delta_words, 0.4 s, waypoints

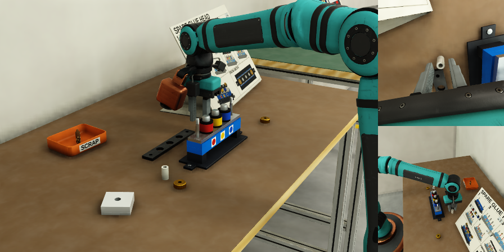R 23 533 1332, 0 100 0, 85 0 -53, 30. Camera 573, 0 39 92, 100 1 0

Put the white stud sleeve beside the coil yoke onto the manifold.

R down 15
